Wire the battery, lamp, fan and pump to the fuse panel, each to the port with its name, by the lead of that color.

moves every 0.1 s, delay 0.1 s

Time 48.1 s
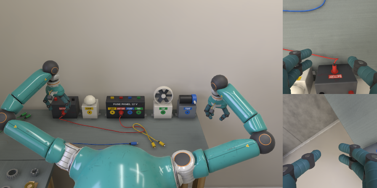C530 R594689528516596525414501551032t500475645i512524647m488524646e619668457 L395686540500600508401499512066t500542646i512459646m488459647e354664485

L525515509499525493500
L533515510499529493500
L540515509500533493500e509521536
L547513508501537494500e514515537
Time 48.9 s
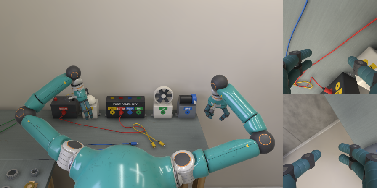C530 R594689528516596525414501551032t500475645i512524647m488524646e619669458 L431696545519598496458511590066t500542646i512459646m488459647e364678513

L558499485505544500500e539490535
L554498481506543502500e541484530
L548498479507539503500e540480523
L542499477506536505500e541479519
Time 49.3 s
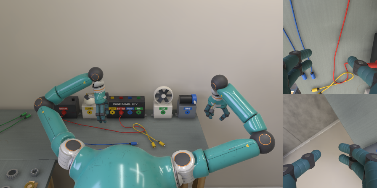C530 R594689528516596525414501552032t500475645i512524647m488524646e619668457 L455696537514599493523503597066t500542646i512459646m488459647e381674529

L535500478505532506500e538479514
L528500480505527505500e533481509
L521500483504522504500e526484505
L514501487503517504500e520486502
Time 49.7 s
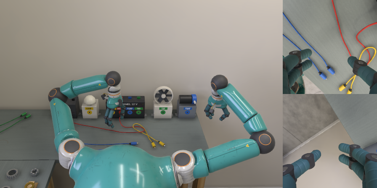C530 R594689528516596525414501552032t500475645i512524647m488524646e619668458 L469696528504600497564500577066t500542646i512459646m488459647e398665535

L509501491502511503500e512491501
L505500496501505501500e506495500
L502500499500502500500
hold
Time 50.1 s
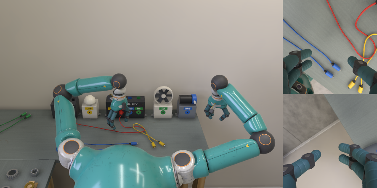C530 R594689528516596525414501551032t500475645i512524647m488524646e619669457 L473696525500600500574500567066t500542646i512459646m488459647e404661536

hold
hold
L503496499t500493500i500507500m500507500
L510494498t500488500i500512500m500512500e508488497
L523495496501500500500t500488500i500512500m500512500e518485499
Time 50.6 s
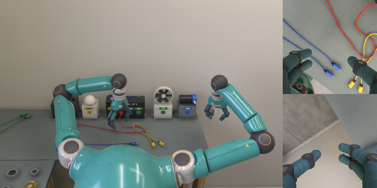C530 R594689528516596525414501551032t500475645i512524647m488524646e619668457 L473695525500600500574500567064t500541646i512460647m488460647e405661536

L535498494502500499500t500488500i500512500m500512500e531487502
L547504492502500498500t500495499i500504499m500504499e543491504
L555509490501500498500t500497500i500503500m500503500
L558513489501500498500t500496499i500503499m500503499
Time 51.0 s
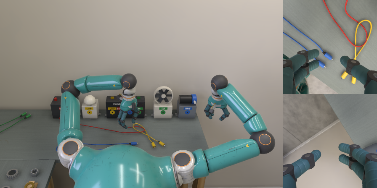C530 R594689528516596525414501551032t500475645i512524647m488524646e619668457 L488695522501600501574498567037t500527646i512473646m488473647e417655536

L558515489501500498500t500489497i500508498m500509498
L554517491t500498500i500501500m500501500
L549517492499500500500t500494498i500505499m500505499
L539516493499500501500t500505501i500498501m500498501
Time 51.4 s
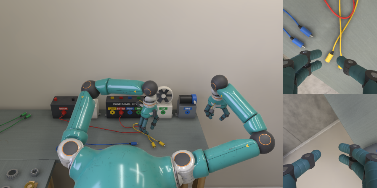C530 R594689528516596525414501552032t500475645i512524647m488524646e619669458 L512701518503600502574497567025t500520644i512478645m488478645e441656536

L529515495499500502500t500504501
L517512497
L508509499
L503505500
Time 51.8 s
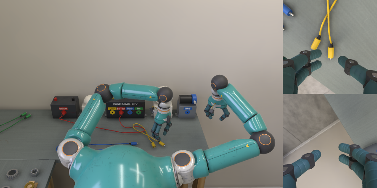C530 R594689528516596525414501551032t500475645i512524647m488524646e619669458 L526707515500600500574500567030t500524645i512477646m488477646e455659533

hold
hold
hold
L498508502t500499500m500501500
L496516503t500493498i500504499m500505499
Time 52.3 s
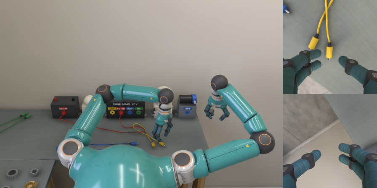C530 R594689528516596525414501551032t500475645i512524647m488524646e619669457 L526709515500600501574500567031t500525645i512476646m488477646e456659533

L497520503t500499500i500501500m500501500
L499519502t500493498i500506499m500506499
L500514500t500501501i500501501m500500501
L500509500t500497500i500502500m500503500
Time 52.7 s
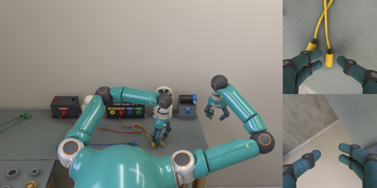C530 R594689528516596525414501551032t500475645i512524647m488524646e619669457 L525716516500600500574500567025t500521644i512479646m488479646e455663535

L500505500t500503502i500499501m500498501
Lt500502501
hold
hold
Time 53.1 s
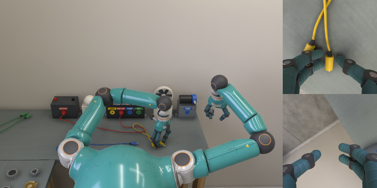C530 R594689528516596525414501551032t500475645i512524647m488524646e619669457 L525719516500600500574500567024t500521645i512480646m488481646e455665536

Lm500497500
hold
Lt500495500i500505500m500504500
Lm500504500
Lt500495500i500505500
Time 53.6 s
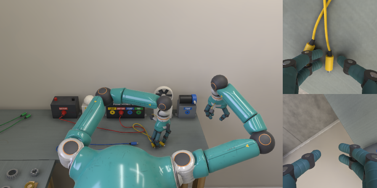C530 R594689528516596525414501551032t500475645i512524647m488524646e619669457 L525719516500600500574500567025t500521646i512480647m488479646e455665536

Lt500495500i500505500m500504500
Lt500495500i500505500m500504500
Lt500495500i500505500m500504500
Lt500495500i500505500m500504500
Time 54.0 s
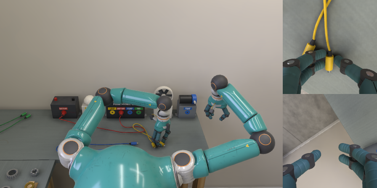C530 R594689528516596525414501551032t500475645i512524647m488524646e619669457 L525719516500600500574500567013t500515646i512486647m488484646e455665536

Lt500498500i500501500m500501500
Lt500492496i500505497m500505498
Lt500486493i500510495m500510496
Lt500482490i500514493m500514494
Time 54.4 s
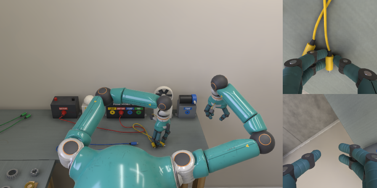C530 R594689528516596525414501551032t500475645i512524647m488524646e619669457 L525719516500600501574499567010t500513646i512488647m488486647e455665536

Lt500483492i500513495
L500497500t500483492i500513495
L499492500
L493485503501497498500e489490500
